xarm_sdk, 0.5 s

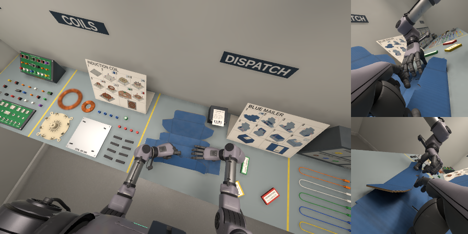R 334 -142 872, -4 18 -98, -16 97 18, 96, tips 15 -38 106, 29 131 105, 5 133 105, -19 133 102, -45 124 83. L 293 46 900, 5 -46 -89, -54 74 -41, 26, tips 21 -19 108, 24 -77 110, 5 -44 75, -11 -40 66, -27 -38 60. Base. Camera 213 16 1788, 35 10 -93, 28 -96 0
right.set_servo_cartesian([333.9, -142.3, 871.7, 169.4, -0.7, -170.5])
right.set_gripper_position(850)
right.move_thumb(15.3, -38.1, 106.3)
right.move_index(28.9, 130.9, 105.4)
right.move_middle(5.0, 133.0, 105.3)
right.move_ring(-19.0, 133.3, 101.6)
right.move_little(-44.8, 124.2, 82.9)
left.set_servo_cartesian([292.5, 46.1, 899.7, -155.3, -12.2, -149.6])
left.set_gripper_position(230)
left.move_thumb(21.3, -19.2, 108.3)
left.move_index(23.6, -76.7, 109.6)
left.move_middle(5.0, -43.6, 74.5)
left.move_ring(-11.3, -40.2, 66.3)
left.move_little(-27.0, -37.5, 59.7)
base.move(0.0, 0.0, 0.0)

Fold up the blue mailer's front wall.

right.set_servo_cartesian([329.9, -141.5, 870.2, 167.4, -0.9, -169.4])
right.move_thumb(16.0, -37.0, 107.3)
right.move_index(29.8, 137.5, 99.8)
right.move_middle(5.0, 132.3, 105.9)
right.move_ring(-18.9, 132.9, 101.5)
right.move_little(-44.7, 125.2, 81.3)
left.set_servo_cartesian([296.7, 43.7, 885.9, -153.4, -11.2, -150.9])
left.set_gripper_position(338)
left.move_thumb(2.9, -6.3, 108.3)
left.move_index(23.5, -76.7, 109.7)
left.move_middle(5.0, -43.6, 74.6)
left.move_ring(-11.3, -40.1, 66.7)
left.move_little(-27.0, -37.5, 60.2)
base.move(0.1, 0.1, 0.0)
